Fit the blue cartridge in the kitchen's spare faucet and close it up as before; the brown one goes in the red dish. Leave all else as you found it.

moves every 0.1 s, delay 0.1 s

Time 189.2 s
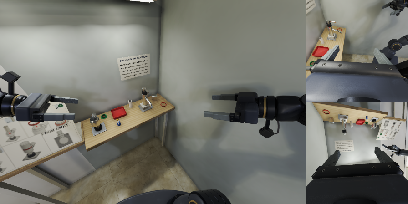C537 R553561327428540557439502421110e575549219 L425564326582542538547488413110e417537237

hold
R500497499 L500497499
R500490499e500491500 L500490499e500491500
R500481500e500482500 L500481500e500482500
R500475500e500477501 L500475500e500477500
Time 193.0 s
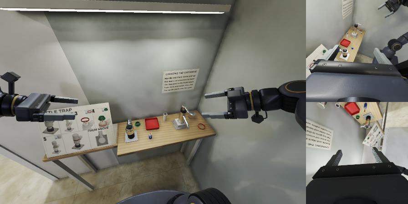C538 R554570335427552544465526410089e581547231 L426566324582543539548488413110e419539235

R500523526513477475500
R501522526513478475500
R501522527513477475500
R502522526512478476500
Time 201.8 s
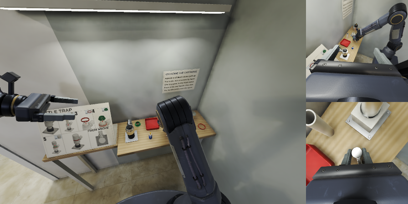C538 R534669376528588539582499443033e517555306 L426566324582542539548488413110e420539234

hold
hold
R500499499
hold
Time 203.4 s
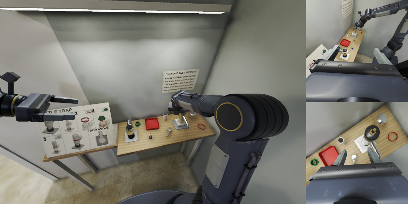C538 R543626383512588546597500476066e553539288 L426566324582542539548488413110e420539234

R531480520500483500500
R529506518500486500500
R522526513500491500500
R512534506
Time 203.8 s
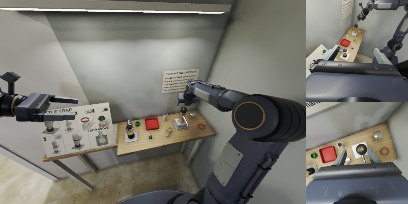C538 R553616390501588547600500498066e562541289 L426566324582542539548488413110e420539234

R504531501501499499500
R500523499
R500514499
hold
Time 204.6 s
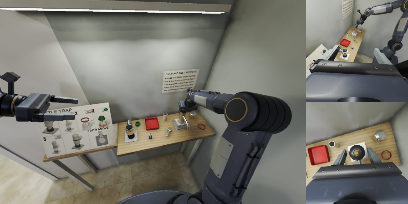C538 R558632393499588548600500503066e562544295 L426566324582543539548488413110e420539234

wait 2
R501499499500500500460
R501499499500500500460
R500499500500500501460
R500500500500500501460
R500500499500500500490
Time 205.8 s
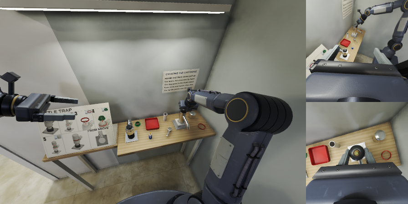C538 R558631393499588548600500503045e562544295 L426566324582543539548488413110e420539234

R501470500
R500471499
R500478499
R500488499
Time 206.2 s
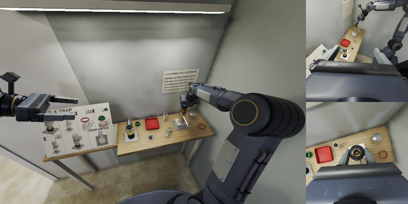C538 R558620393499588547600500503045e563542291 L426566324582543539548488413110e420539234

hold
hold
R498499489500503500500
R494499477500508500500
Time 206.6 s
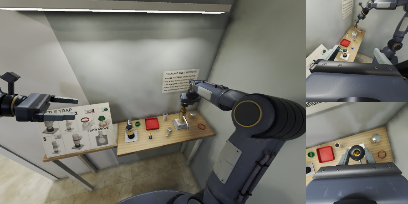C538 R558617393499588548600500503045e563542290 L426566324582543539548488413110e420539234

R490501464500513500500
R488505459500516500500
R489511458500518500500
R491518462500519500500
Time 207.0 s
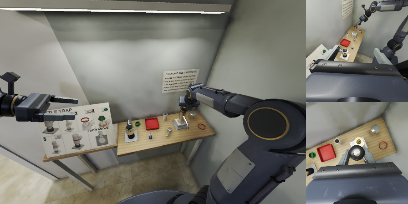C538 R554618380506588547599500487045e564539280 L426566324582543539548488413110e420539234

R493526468500520500500
R494534474500520500500
R496542482500519500500
R498549488500518501500
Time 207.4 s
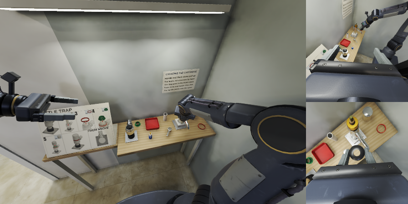C538 R551628367519588544592499461045e562538277 L426566324582543539548488413110e420539235

R500553491500518501500
R501553493500518501500
R501552495500515500500
R501549496500512500500
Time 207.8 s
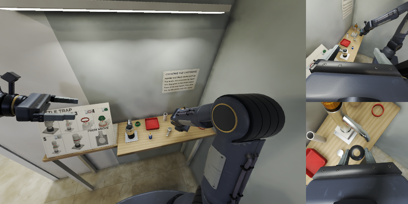C538 R550650363530588537579500438045e545540290 L426566324582543539548488413110e420539234

R501539496500507500500
R501528498
R500516499
R500510499
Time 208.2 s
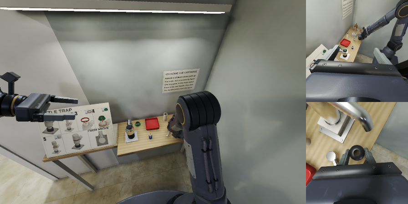C538 R551667362534588534571499430045e530548302 L426566324582543539548488413110e420539234

R500505499
hold
hold
R501500500500500500500
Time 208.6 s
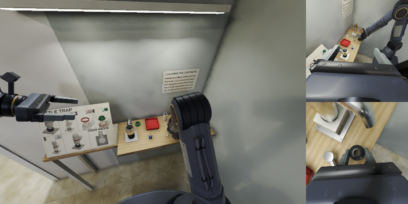C538 R551669362534588534571500430045e527550304 L426566324582542539548488413110e420539234

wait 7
R501500499500500500513
hold
hold
hold
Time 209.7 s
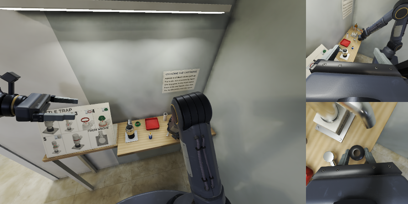C538 R551669362534588534571500430047e527550304 L426566324582542539548488413110e420539234

hold
R500492500
R500482499
R500469500500503501500
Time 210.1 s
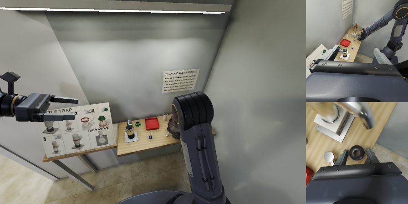C538 R551667362534588534571500430058e528549303 L426566324582542539548488413110e420539234

R502458502499509503500
R504451507499518506500
R506452511499528509500
R505453513498535512500
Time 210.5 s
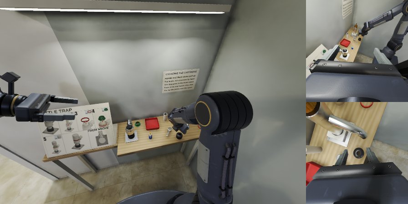C538 R551650364534590527557503418058e541542295 L426566324582542539548488413110e420539234

R504455513497537513500
R504455514497537512500
R505457515498537512500
R506459517499537512500
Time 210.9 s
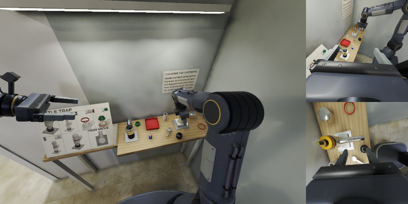C538 R553631370526596507507505400058e546542295 L426566324582542539548488413110e420539234

R506463520499537512500
R507471526501537511500
R509480533503537510500
R510497534504533509500
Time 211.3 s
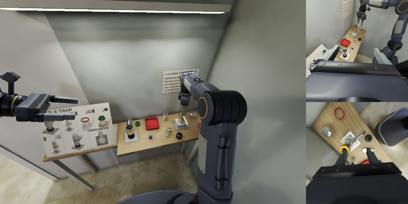C538 R555618378512599498461502408058e546546303 L426566324582542539548488413110e420539234

R509517531504526508500
R506530521503516505500
R503532509502507502500
R501528501501502500500
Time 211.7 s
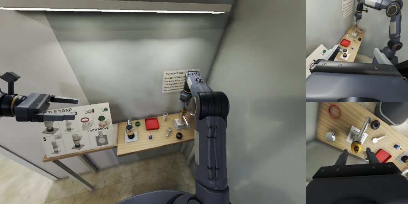C538 R558622391500600499429500429058e547554314 L426566324582543539548488413110e420539234

R500519499
R500511499
R500505499
hold
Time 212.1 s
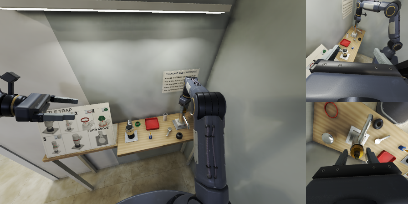C538 R558632391500600500428500431058e546556316 L426566324582543539548488413110e420539234

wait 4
R501499499500500500460
R501499499500500500460
R500499499500500500460
hold
hold
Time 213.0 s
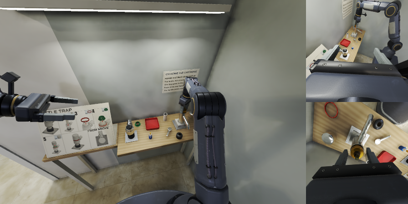C538 R558632391500600500428500430058e546556316 L426566324582543539548488413110e420539234

R501499499500500500460
R500499499500500500490
R500499499500500500490
R500499499500499500490
R500499499500493500500
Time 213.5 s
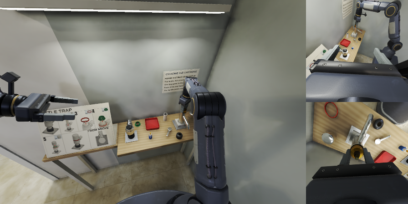C538 R558632391500600500428500430039e546556316 L426566324582543539548488413110e420539234

R500499499500487500500
R500499499500479500500
R500499499500473500500
R500499499500465500500
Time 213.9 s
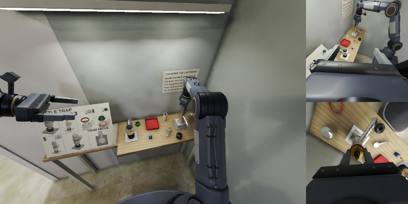C538 R558632391500600500446500416039e547556315 L426566324582543539548488413110e420539234

R500499499500459500500
R500499499500451500500
R500499499500447500500
R500499499500444500500
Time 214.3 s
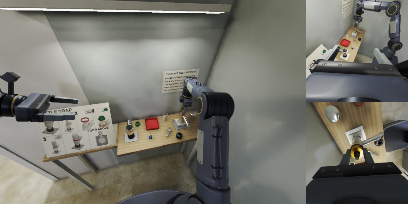C538 R558632392500600500505500400039e551555315 L426566324582543539548488413110e420539234

R500499499500444500500
R500499498500442500500
R500499498500443500500
R500499498500443500500
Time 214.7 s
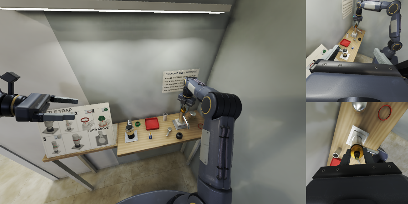C538 R558632392500600501576500435039e556556315 L426566324582543539548488413110e420539234

R500499498500443500500
R500499498500444499500
R500499498500444499500
R500499498500444499500
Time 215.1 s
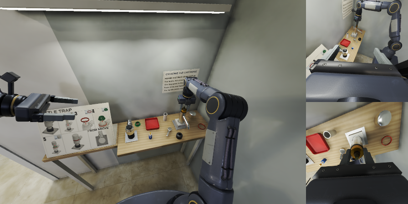C538 R558632391500600501600500510039e561556314 L426566324582543539548488413110e420539234

R501499498500443499500
R501499498500444499500
R501499498500444499500
R501499498500443499500
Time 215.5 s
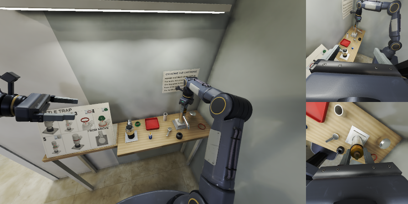C538 R558632391499600500561500579039e565558314 L426566324582543539548488413110e420539234

R501499498500444499500
R501498498500444499500
R501498499500443500500
R501498499500443500500
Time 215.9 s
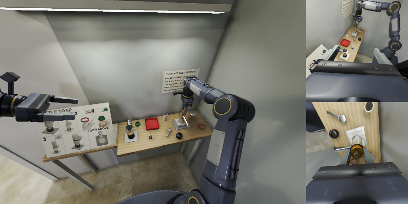C538 R558632391500600500486500599039e569559315 L426566324582543539548488413110e420539234

R501498499500445500500
R501497499500453500500
R501497499500464500500
R501497499500480500500
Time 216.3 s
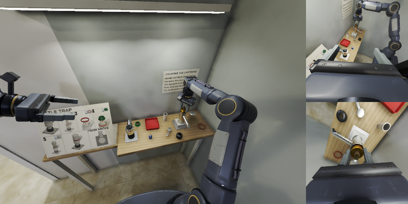C538 R558632391500600500424500565039e572561315 L426566324582543539548488413110e420539234

hold
hold
R500499499500500500500
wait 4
R500499499500500500510
R500499499500500500509
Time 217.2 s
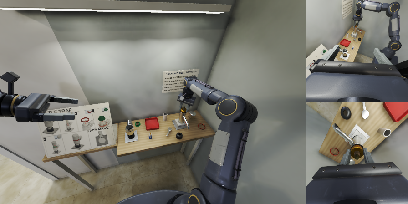C538 R558632391500600500417500555039e573561315 L426566324582543539548488413110e420539234

hold
hold
R500499499500507500500
R501498499500520500500
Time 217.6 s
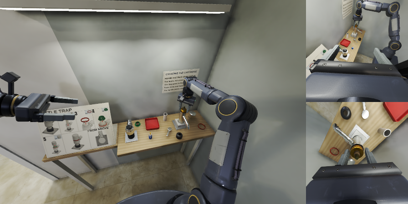C538 R558632391500600500417500555049e572561315 L426566324582543539548488413110e420539234

R501498499500534500500
R500499499500546500500
R500499499500552500500
R500499499501555500500
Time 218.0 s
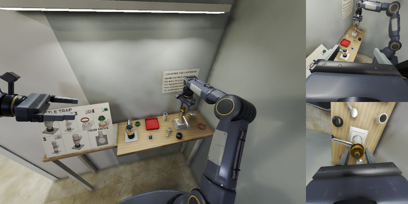C538 R558631392500600499456501590048e571560315 L426566324582543539548488413110e420539234

R501499499500557500500
R500499498500557500500
R500500499500556500500
R500500499500555500500
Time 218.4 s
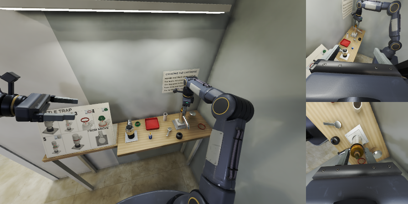C538 R558631391500600500534500594048e567558315 L426566324582543539548488413110e420539234

R500500499500557500500
R500499499500557500500
R500499499500556500500
R501499499500556500500
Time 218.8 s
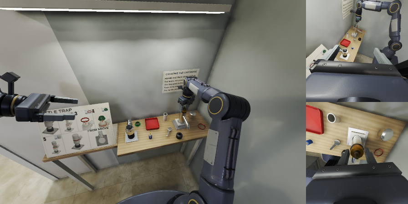C538 R558631391500600500592500540048e563557315 L426566324582543539548488413110e420539234

R501500499500557500500
R500500499500556500500
R500500499500555500500
R500499499500555500500
